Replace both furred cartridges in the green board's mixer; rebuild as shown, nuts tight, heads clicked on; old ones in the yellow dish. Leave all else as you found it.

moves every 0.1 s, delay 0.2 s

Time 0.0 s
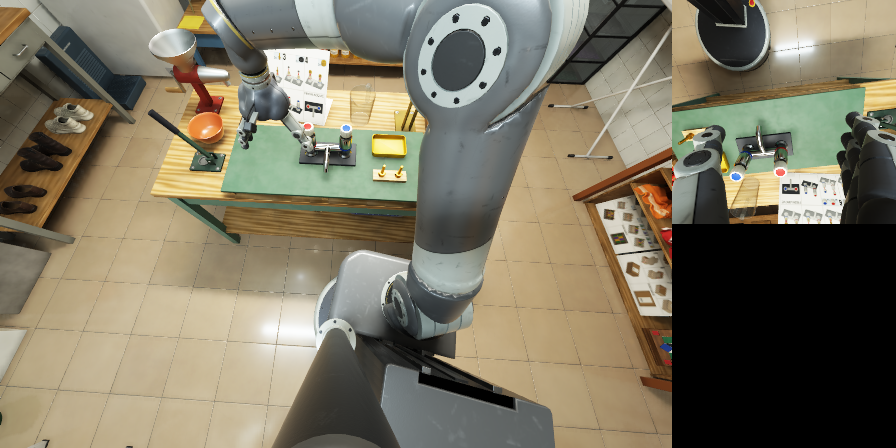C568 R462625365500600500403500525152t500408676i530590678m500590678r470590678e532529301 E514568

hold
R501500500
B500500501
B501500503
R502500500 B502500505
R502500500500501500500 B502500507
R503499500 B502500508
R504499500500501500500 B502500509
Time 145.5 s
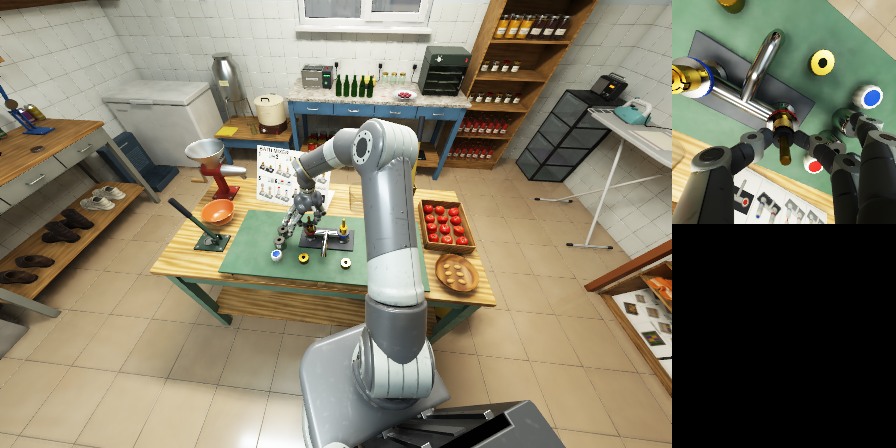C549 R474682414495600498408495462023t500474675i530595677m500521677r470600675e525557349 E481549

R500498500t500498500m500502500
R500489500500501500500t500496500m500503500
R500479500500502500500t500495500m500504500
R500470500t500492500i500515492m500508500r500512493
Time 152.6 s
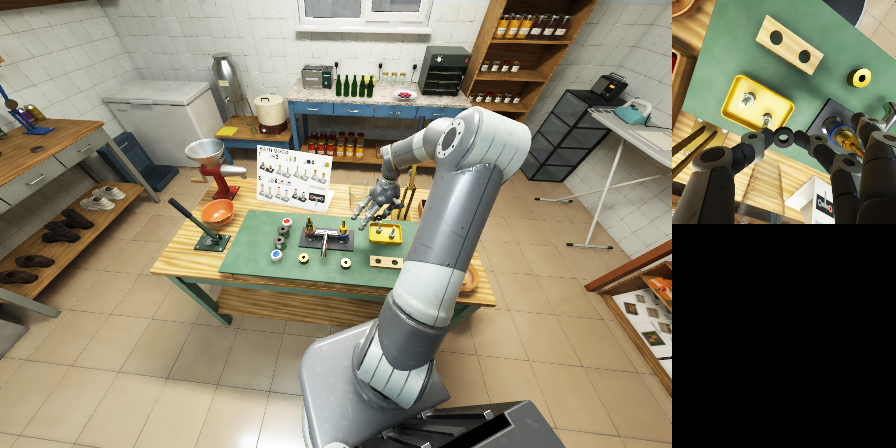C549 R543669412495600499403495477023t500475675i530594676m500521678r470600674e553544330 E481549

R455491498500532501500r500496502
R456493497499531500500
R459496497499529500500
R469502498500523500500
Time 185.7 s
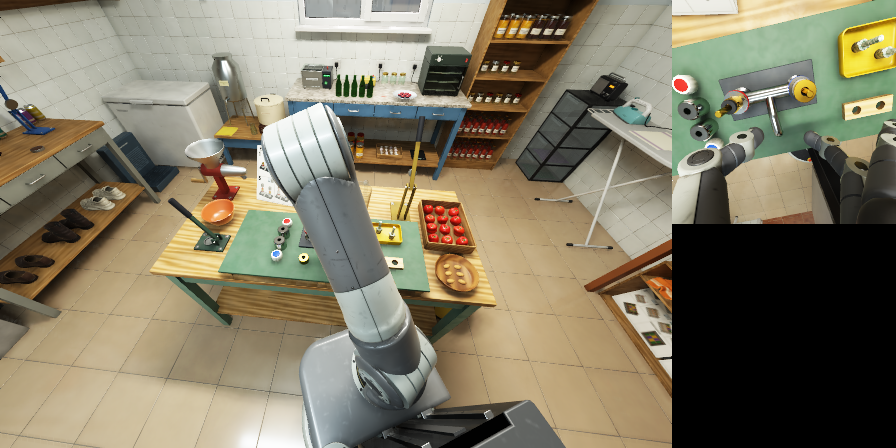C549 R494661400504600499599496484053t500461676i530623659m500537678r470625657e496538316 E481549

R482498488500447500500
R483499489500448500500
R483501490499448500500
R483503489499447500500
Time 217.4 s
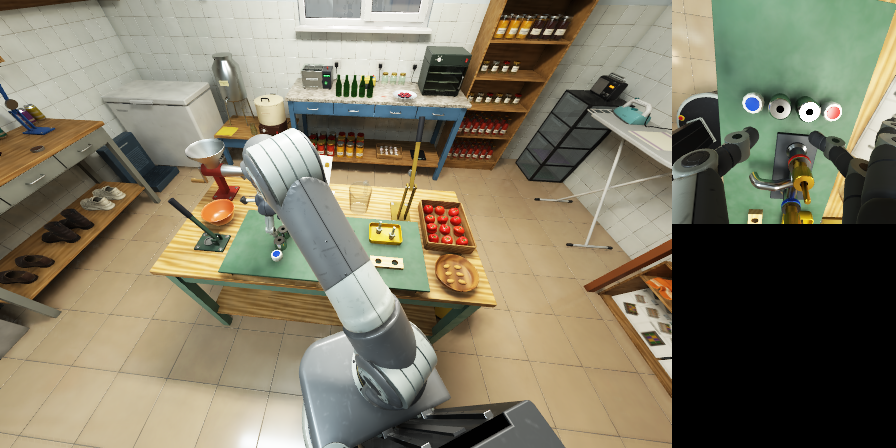C549 R441675403500600503483497599067t500454676i530623659m500544678r470624657e484553329 E481549

R498521498500447500500
R498522499500448500500
R499519501500453500500
R500516500500462500500
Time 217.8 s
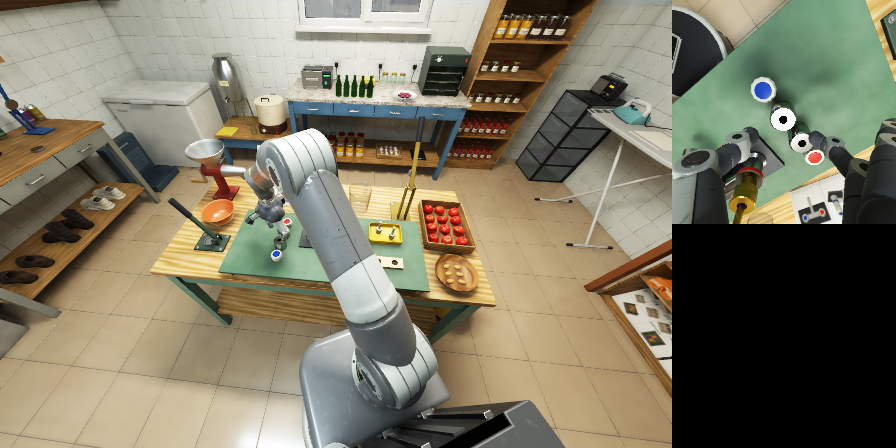C549 R439685402497600502411497546067t500454676i530623659m500544678r470624657e489557337 E481549

R500511500500478501500
R500507500500493501500
R500503500
hold
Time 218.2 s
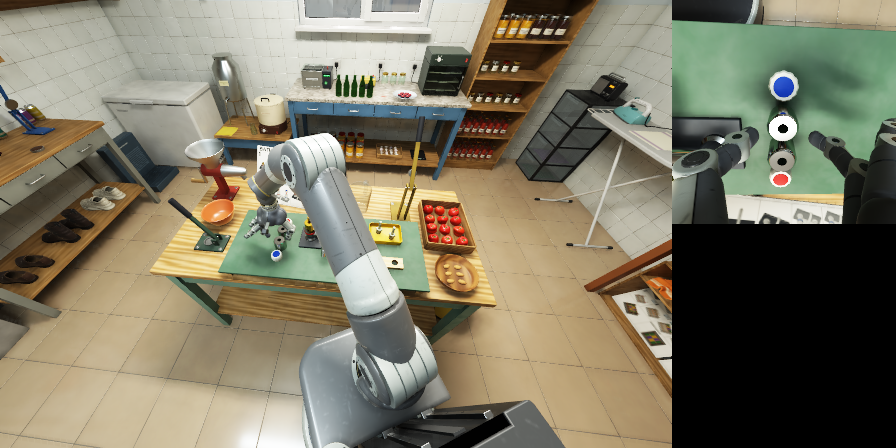C549 R440690402496600501401496510067t500454676i530623659m500544678r470624657e492561342 E481549

hold
R500508499
R500516498
R500519499
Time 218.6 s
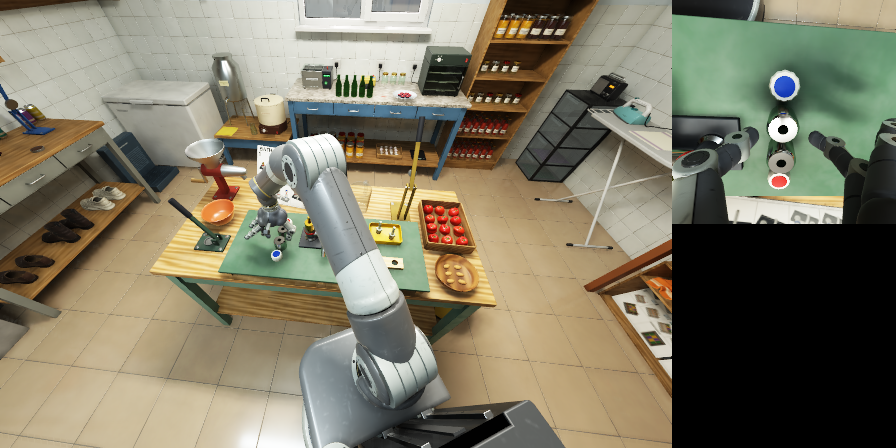C549 R439691402496600501401496510067t500454676i530623659m500544678r470624657e492561342 E481549

R500517500
R500512500500500500500
R500506500
hold
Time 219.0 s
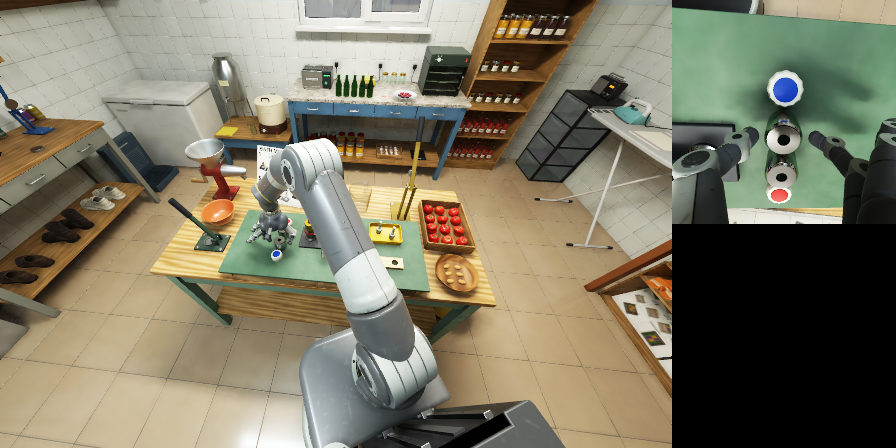C549 R439699402496600501401496511067t500454676i530623659m500544678r470624657e490565345 E481549

hold
Rt500504500m500496500
Rt500505500m500495500
hold
Rt500505500m500495500
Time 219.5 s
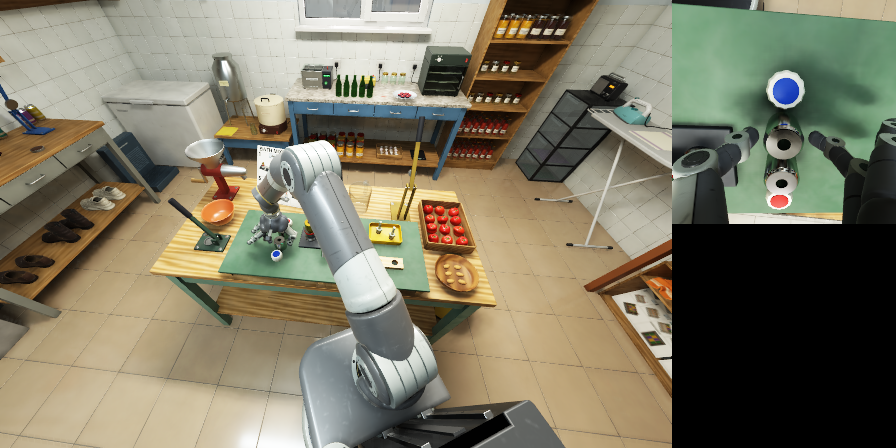C549 R439700402496600501401496511064t500455676i530623659m500543678r470624657e490565345 E481549

Rt500505500m500495500
Rt500505500m500495500
Rt500505500m500495500
Rt500505500m500495500
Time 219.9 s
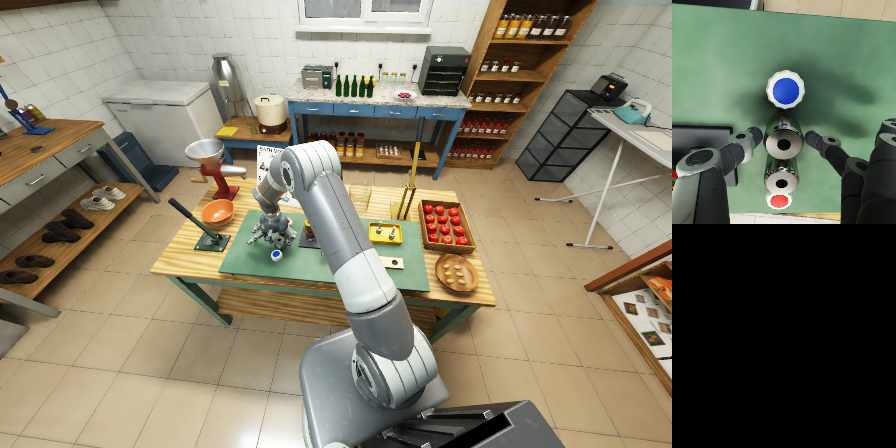C549 R439700402496600501401496511053t500460676i530623659m500537678r470624657e490565345 E481549

Rt500502499m500496499
Rt500506498i500499501m500490497r500495504
Rt500511497i500495504m500483495r500493506
Rt500512497i500491507m500482495r500493506
Ri500491507r500492506
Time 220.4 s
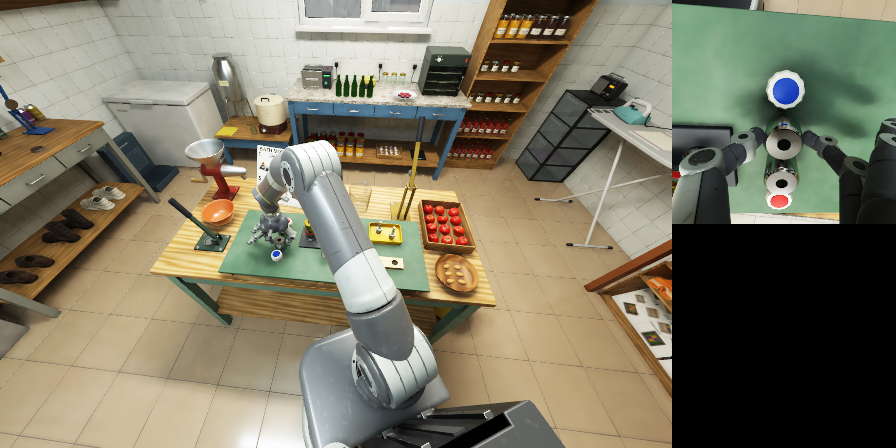C549 R439700402496600501401496511048t500463676i530621660m500534677r470621660e490565345 E481549

R500496500t500512498i500492506r500492506
R500492500i500492505r500492506
R501485500i500492505r500492505
R501477500i500493504r500492505
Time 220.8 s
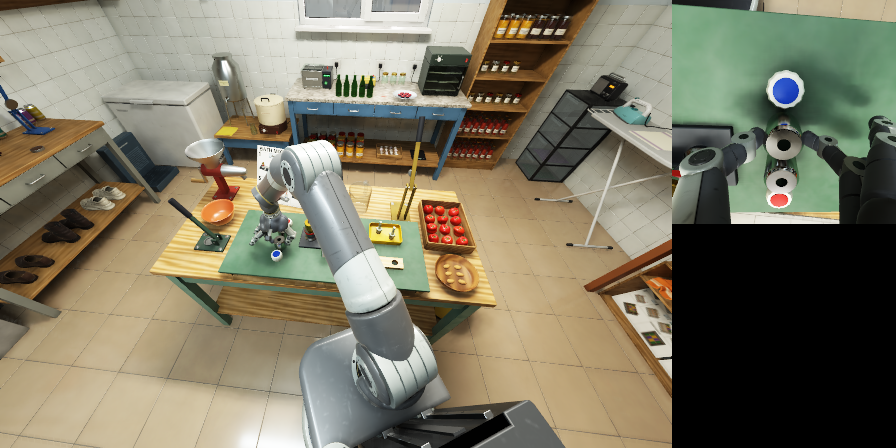C549 R439698402496600501401496511047t500463676i530611668m500534677r470612667e490565344 E481549

R504465500i500492504r500492505
R507456501i500493504r500492505e509477484
R513453502i500494503r500493504
R519454502t500512497i500494503r500496502
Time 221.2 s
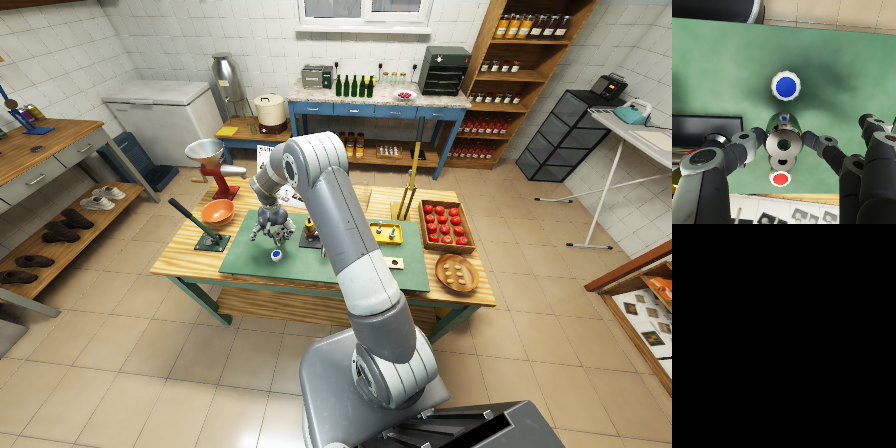C549 R441684402496600501401496511047t500463676i530601673m500534677r470603673e494556339 E481549

R527458503
R533462504
R539469505i500498501r500498500
R543476506
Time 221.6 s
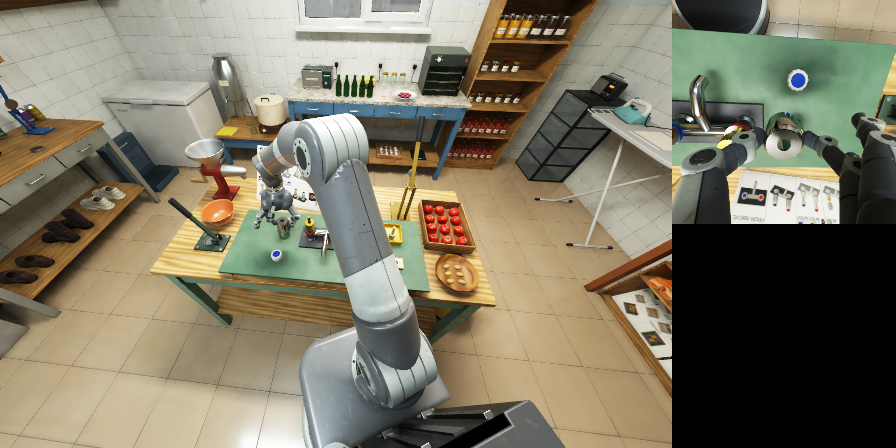C549 R452665403496600501401496511047t500463676i530596676m500534677r470599675e502546332 E481549

R547483506r500497501
R549488506
R550493506
R550496506
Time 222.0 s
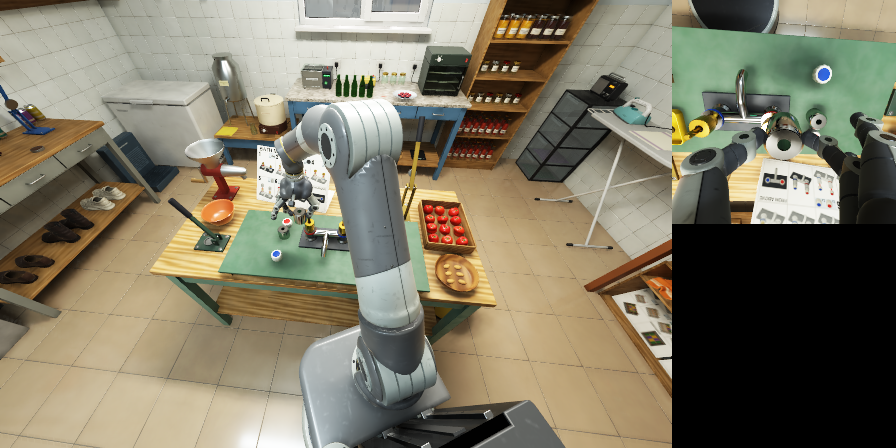C549 R472657406496600501401496510047t500463676i530595676m500534677r470596676e513540327 E481549

R550497506
R550498506
R549500506
R546503505
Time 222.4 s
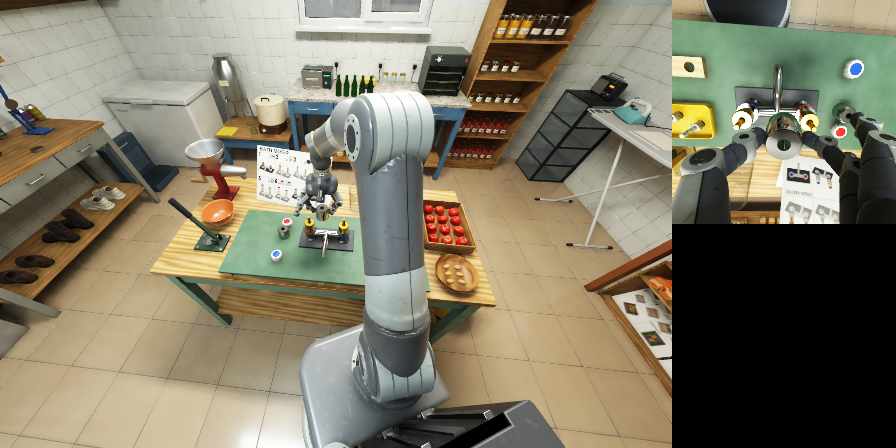C549 R494655408496600501401496510047t500463676i530595677m500534677r470595676e521537326 E481549

R535507504
R523509503
R510508502
R503506500500500499500
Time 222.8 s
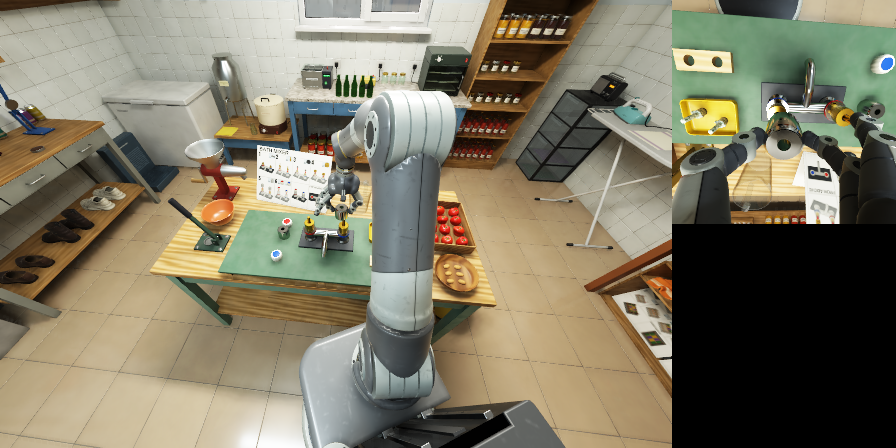C549 R510658410496600501401496510047t500463676i530595677m500534677r470595676e527537326 E481549

R500503500
R499502500
hold
hold
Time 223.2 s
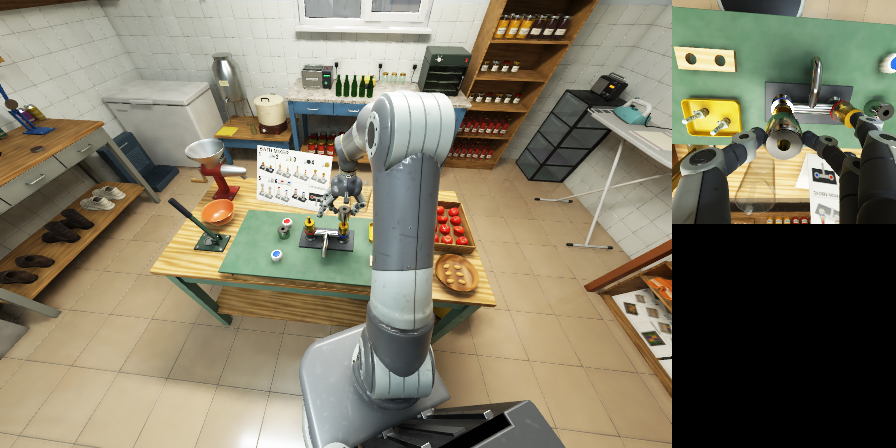C549 R511660410497600501401497510047t500463676i530595677m500534677r470595676e527538327 E481549

hold
R500503499
R500507498
R500513498
R500517499
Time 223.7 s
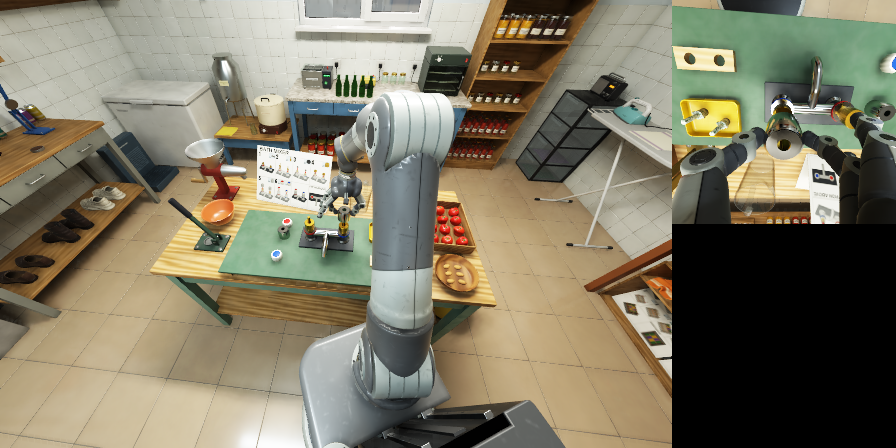C549 R511662410497600501401497510047t500463676i530595677m500534677r470595676e527538328 E481549

R501521500
R501523500
R500524500
R500523500
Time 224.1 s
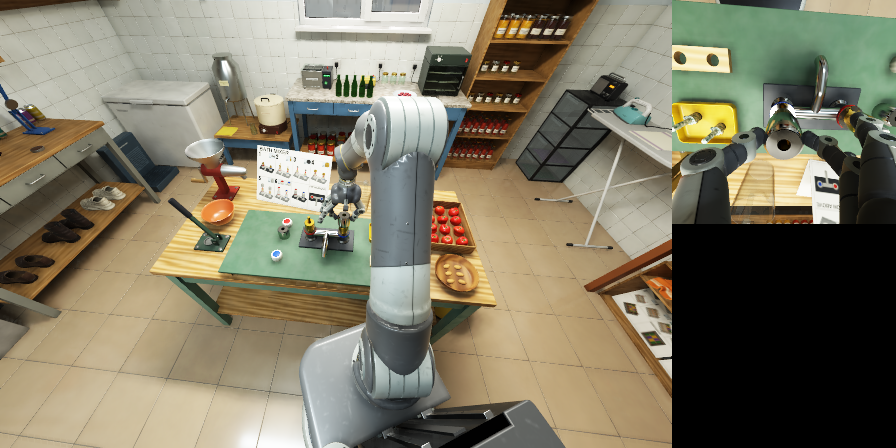C549 R511671410497600500401497511047t500463676i530595677m500534677r470595676e527542332 E481549

R500521500
R500518500
R500512500
R500507500
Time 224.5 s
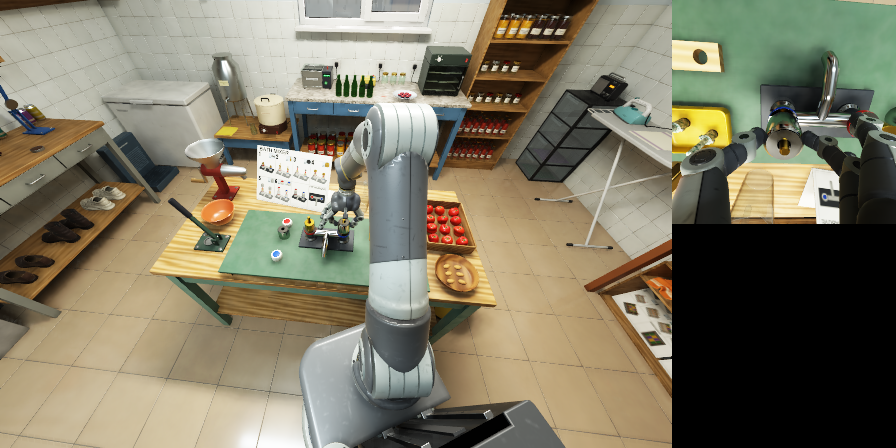C549 R511680410497600500401497510047t500463676i530595677m500534677r470595676e526545337 E481549

R500503499
hold
hold
hold
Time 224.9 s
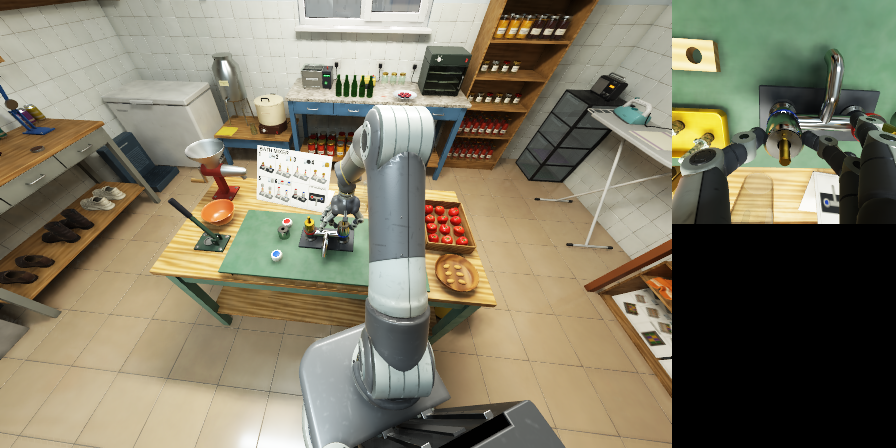C549 R511682410497600501401497510047t500463676i530595677m500534677r470595676e526546338 E481549

R500500500500499500500t500506499m500491499
R500500500500498500500t500501500m500499500
Rt500498500m500501500
R500498500t500497500m500502500
R500489500500501500500t500496500m500503500
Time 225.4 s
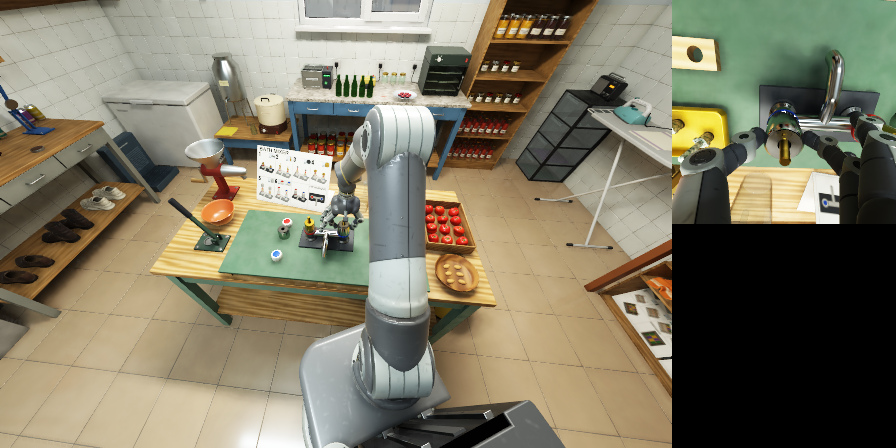C549 R511682410497600501400497509050t500462676i530595677m500536678r470595676e526546338 E481549

R500478500500502500500t500492500i500509496m500508500r500508496
R500469499i500517491r500519490
R498466500i500517490r500520488
R490469502i500514491r500516489
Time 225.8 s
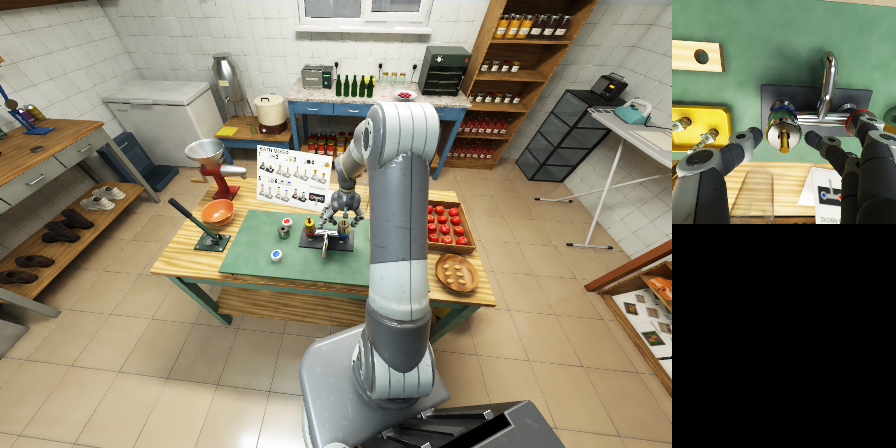C549 R511674410497600501401497510062t500456676i530603673m500542678r470603673e527542333 E481549

R478475503i500511492r500511491
R464483504i500511491r500512490
R454490505
R450494506r500505496
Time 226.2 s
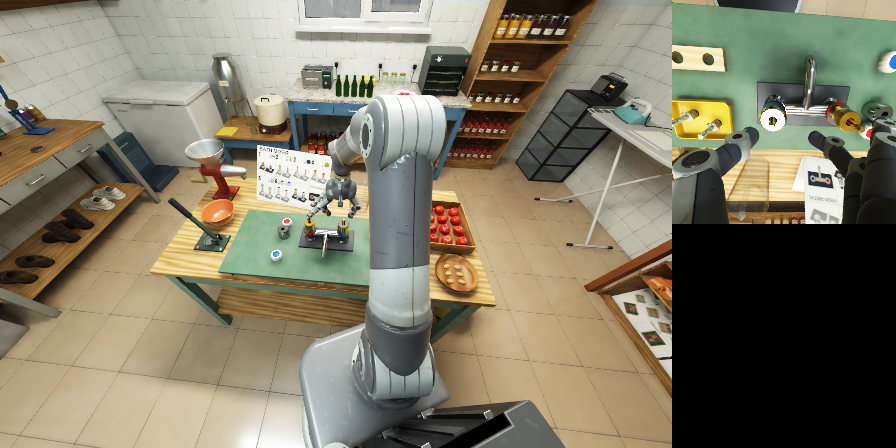C549 R501662411497600501401497510066t500454676i530619662m500544678r470618663e523540330 E481549

R449497506i500505496r500503497
R449500506
R449502506
R450505506
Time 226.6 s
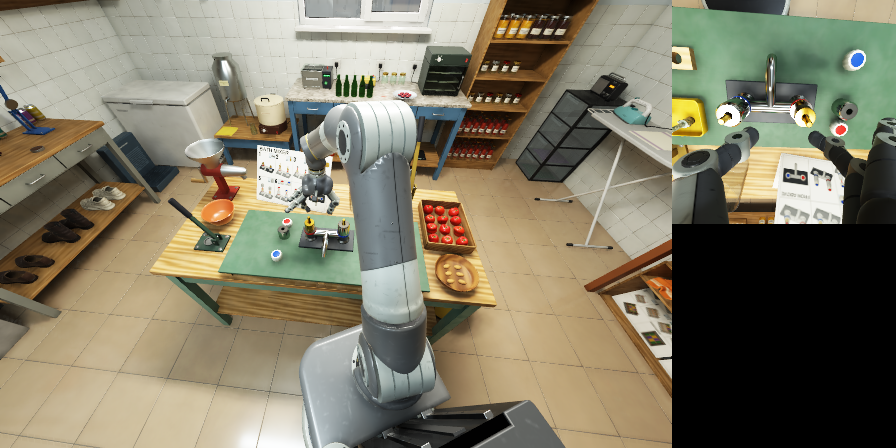C549 R479661414497600500401497511066t500454676i530623659m500544678r470624658e514544333 E481549

R451508506
R453514506
R455521505
R461530504
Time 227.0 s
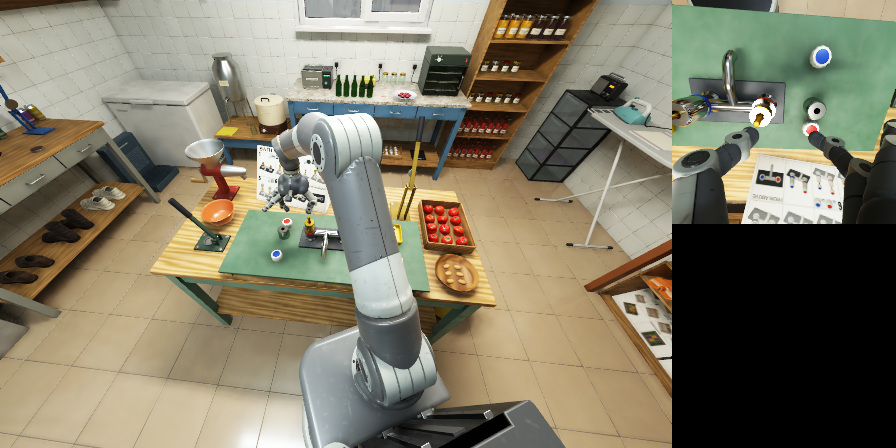C549 R457664416497600500401497511066t500454676i530624657m500544678r470625657e503552339 E481549

R468536504
R479539503
R488539502
R495530501
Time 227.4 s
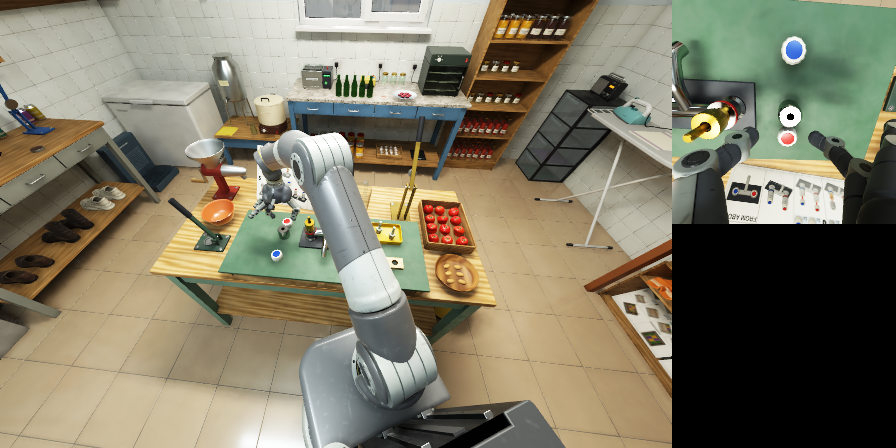C549 R443679418498600500401498511067t500454676i530625657m500544678r470625657e494564346 E481549

R499520500
R500511500
R501507500
R501504500
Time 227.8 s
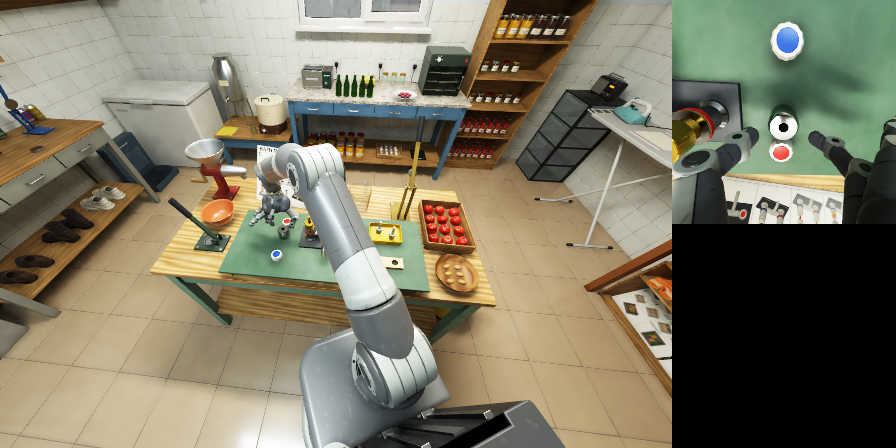C549 R441689418497600500401497510067t500454676i530624657m500544678r470625657e492569349 E481549

R501502500
hold
R500500500
hold
hold
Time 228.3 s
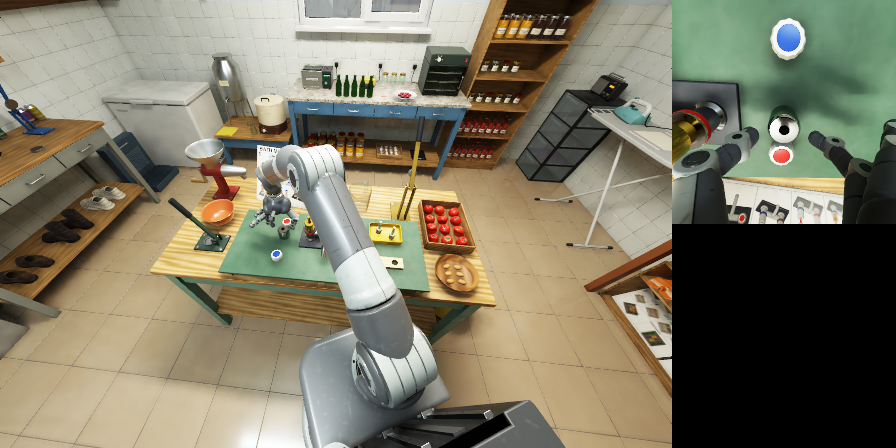C549 R441691418497600500401497510067t500454676i530624657m500544678r470625657e492570349 E481549

R500507500
R499515501
R499519501
R500517500
R500511500
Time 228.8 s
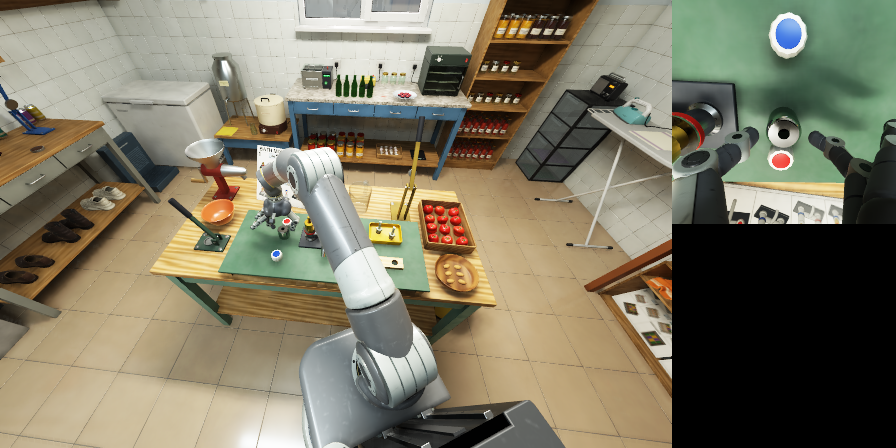C549 R441696418497600500401497511067t500454676i530624657m500544678r470625657e491573350 E481549

R500506500
hold
hold
hold
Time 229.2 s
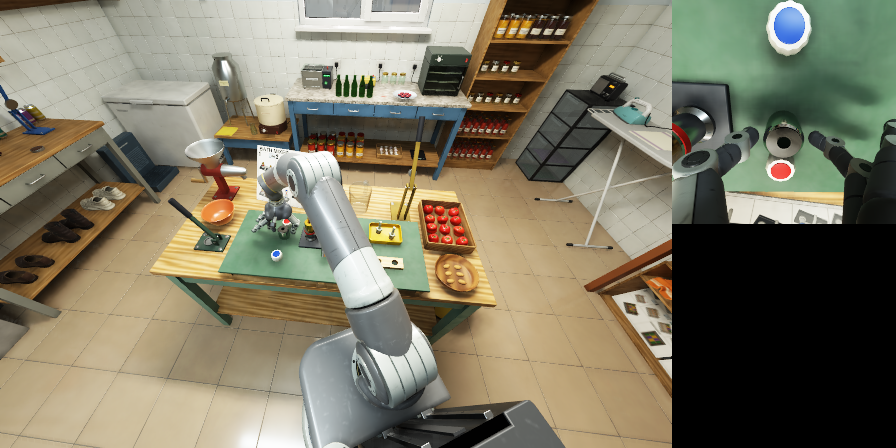C549 R441700418497600500401497510067t500454676i530624657m500544678r470625657e490575351 E481549

hold
Rt500504500m500496500
Rt500505500m500495500
Rt500505500
Rt500505500m500495500
Rt500505500m500495500
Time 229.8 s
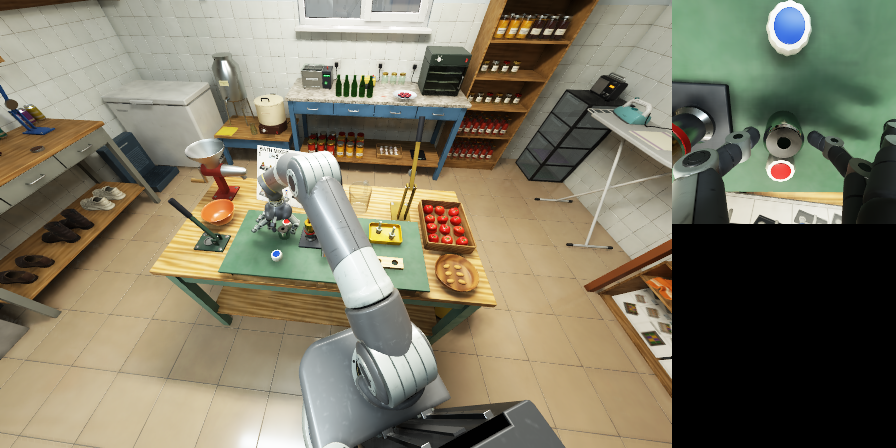C549 R441699418497600500401497510060t500457676i530624657m500541678r470625657e490575351 E481549

Rt500505500m500495500
Rt500505500m500495500
Rt500501500m500495500
Rt500503499i500499500m500496499r500499501
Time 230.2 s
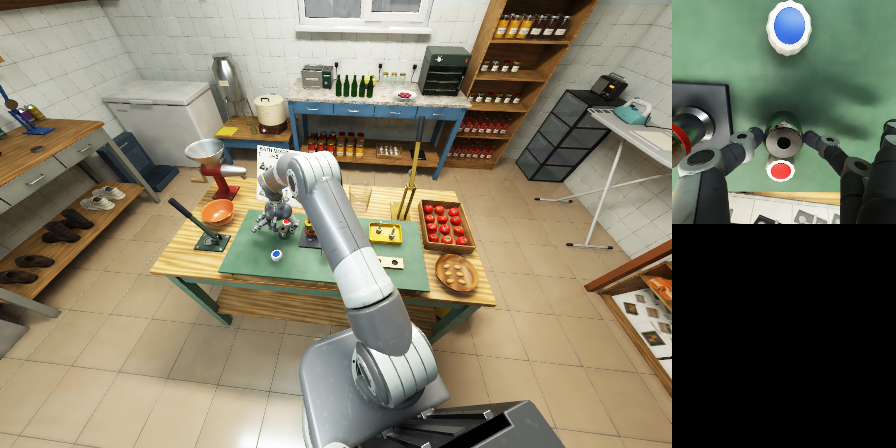C549 R441699418497600501401497510050t500462676i530624657m500536678r470625657e490575351 E481549

Rt500507498i500496503m500489497r500494505
Rt500512497i500493506m500483495r500493506
Rt500512497i500492506m500483495r500492506
Rt500513497i500492506m500482495r500492506
R500496500i500492506r500492506
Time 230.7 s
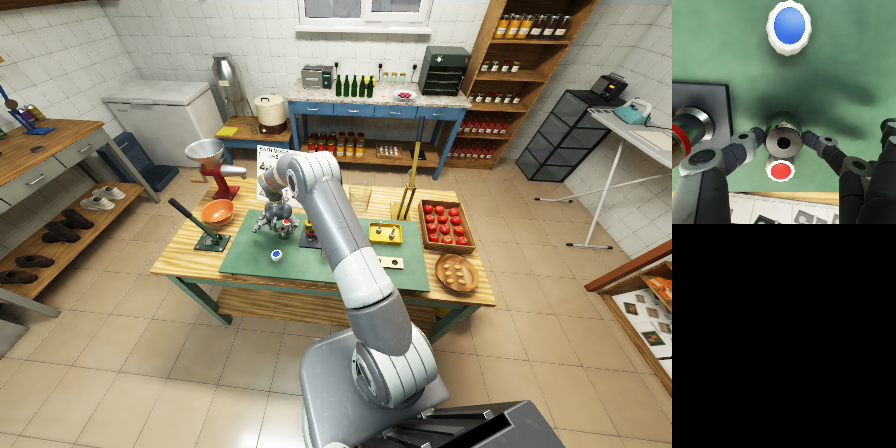C549 R441700418497600500401497510047t500463676i530620661m500534678r470619661e490575351 E481549

R500492500i500492505r500492505
R501484500i500492505r500492505
R501477500i500492505r500492505
R503466500i500492505r500492505
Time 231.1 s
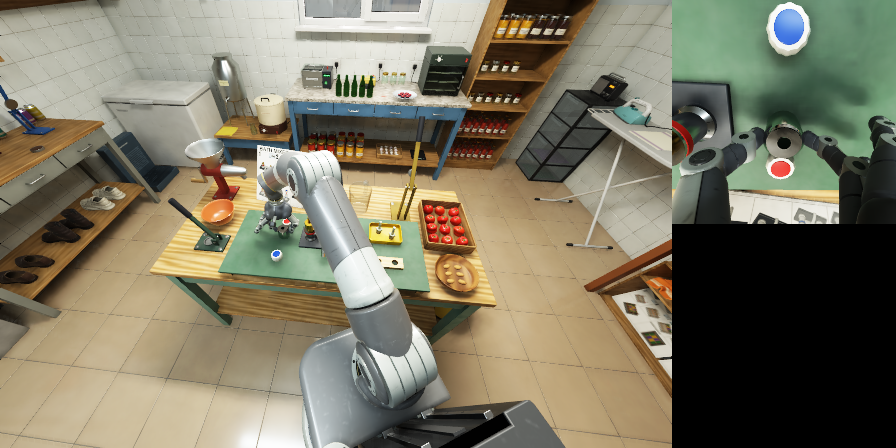C549 R441697418497600500401497510047t500463675i530610668m500534677r470610668e491573350 E481549

R506459498i500492505r500492505
R511455498i500492504r500492504
R516456498
R523459498
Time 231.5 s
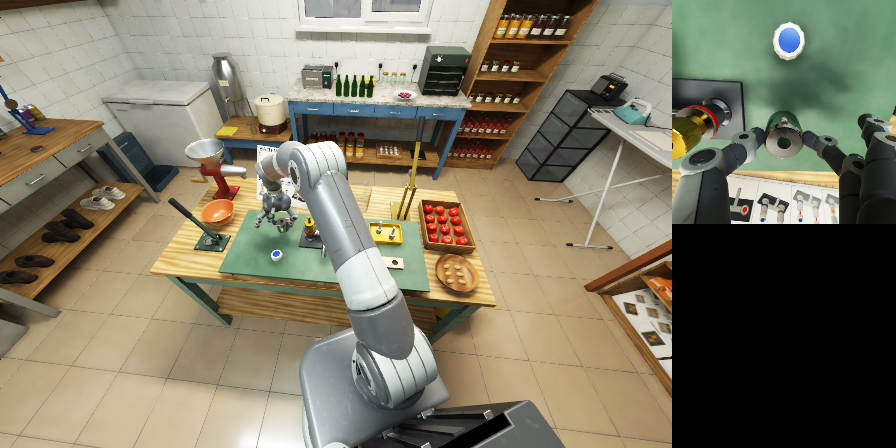C549 R443682418497600501401497510047t500463675i530600674m500534677r470601674e495563345 E481549

R529463497i500497501r500497501
R536469495
R539475494
R540481495e518481485
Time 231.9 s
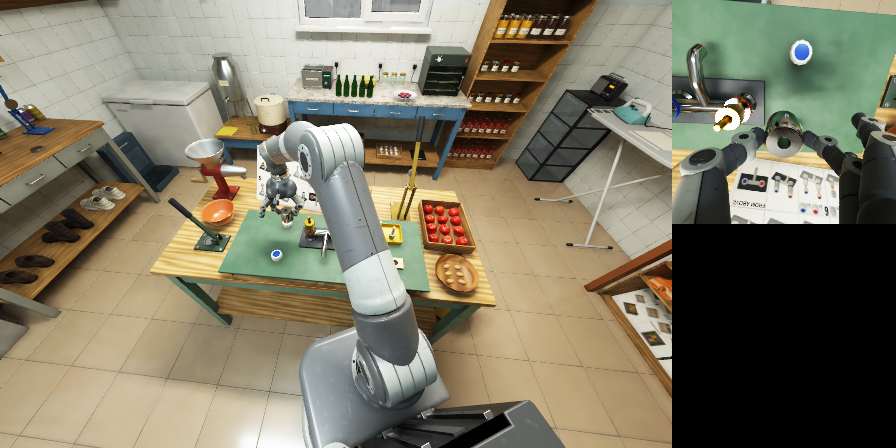C549 R454664417496600501401496510047t500463675i530595676m500534677r470595676e504551338 E481549

R537487496
R527496497
R517504498
R508507499
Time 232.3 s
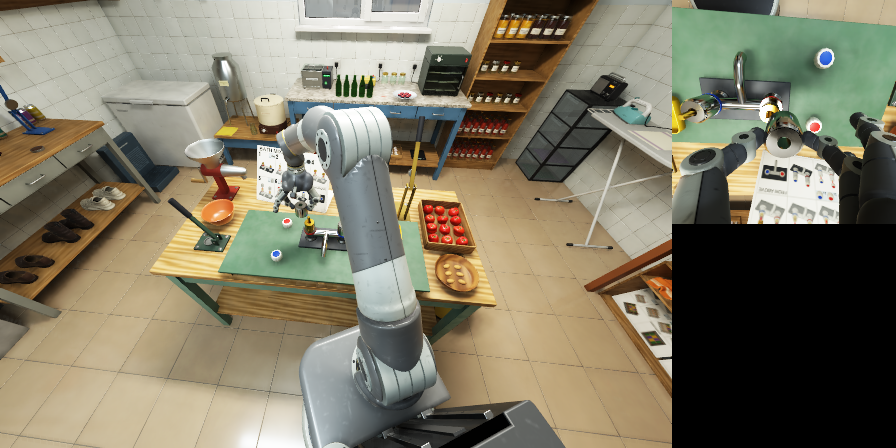C549 R470657415496600501401496510047t500463675i530594676m500534677r470594676e511544333 E481549

R502506499
R500503500
R500502500
hold
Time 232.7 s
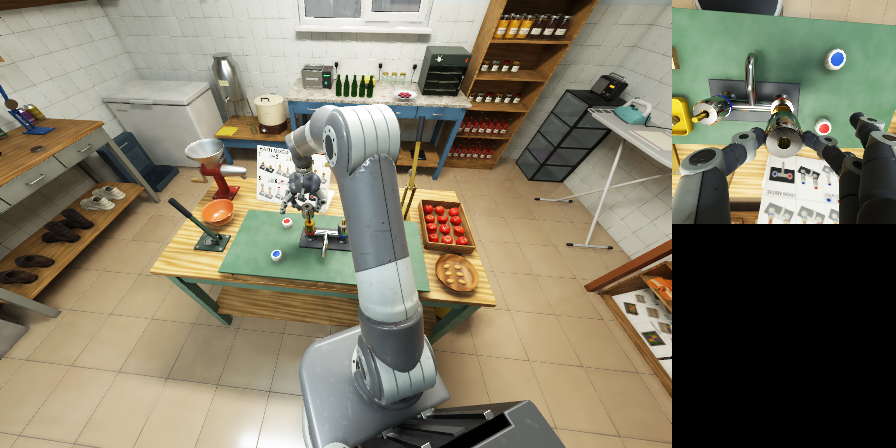C549 R473660414497600500401497510047t500463675i530594676m500534677r470594676e511545334 E481549

hold
R500499500
hold
R500500500
R500503500
R500507500
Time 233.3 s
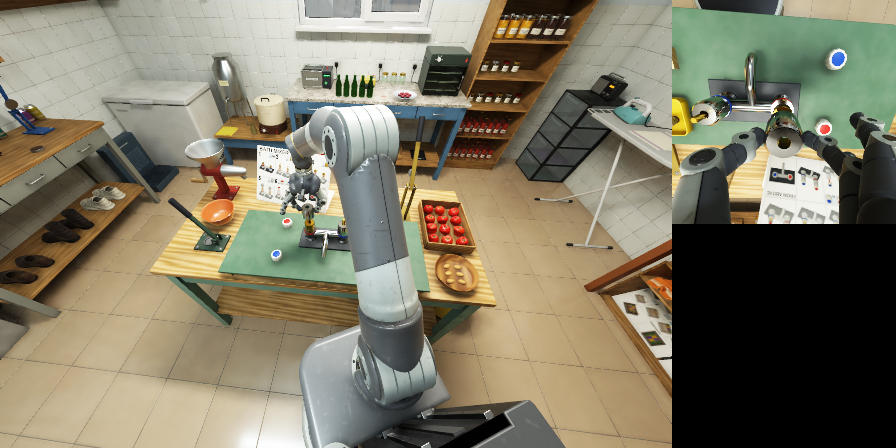C549 R473660414497600501401497510047t500463675i530594676m500534677r470594676e511545334 E481549

R500513501
R500518500
R500521500
R500523500
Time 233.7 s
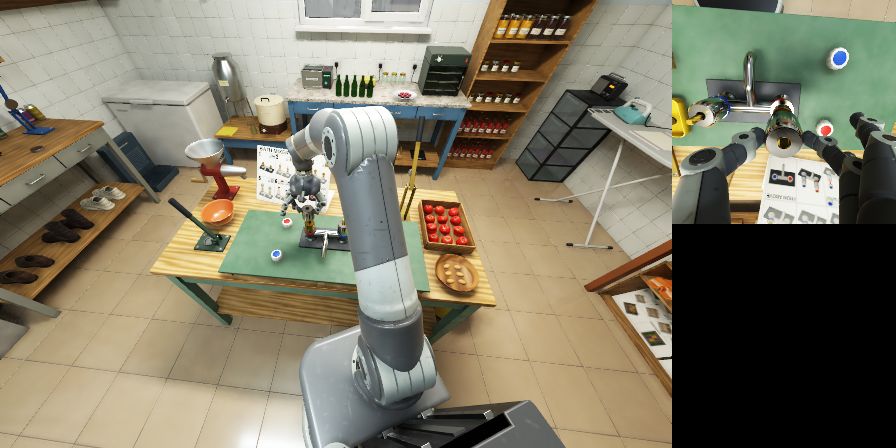C549 R473664414497600500401497511047t500463675i530594676m500534677r470594676e511547336 E481549

R501524500
R501523500
R500521500
R500518499
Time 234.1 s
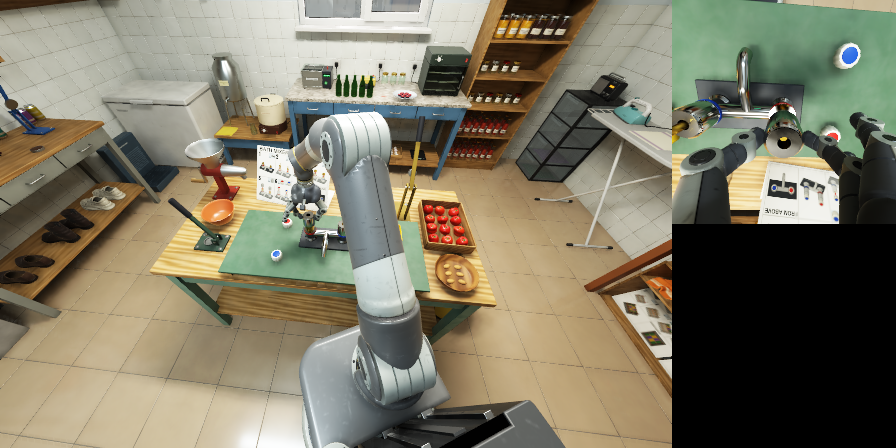C549 R474675414497600500401497511047t500463675i530594676m500534677r470594676e510551340 E481549

R500512499
R500507500
hold
hold
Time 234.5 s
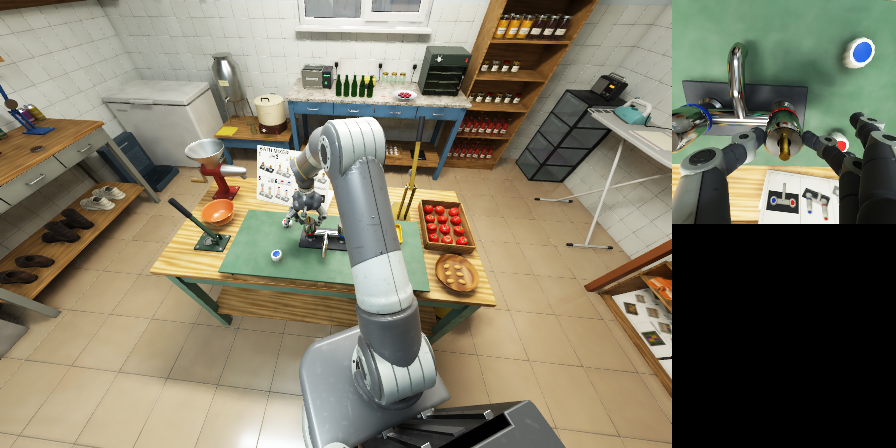C549 R473682414497600500401497511047t500463675i530594676m500534677r470594676e509553342 E481549

hold
R500500500500499500500t500509498m500487497
R500500500500498500500t500503499m500495499
Rt500499500m500501500
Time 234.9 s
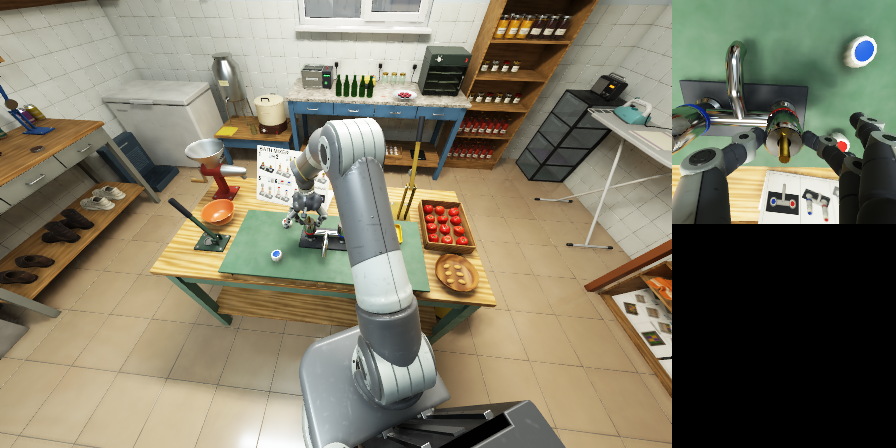C549 R473682414497600500401497510047t500463675i530594676m500534677r470594676e509553342 E481549

R500497500t500498500m500502500
R500488499500501500500t500497500m500503500
R500478500500502500500t500496500m500504500
R500470500t500492500i500514493m500507500r500514493
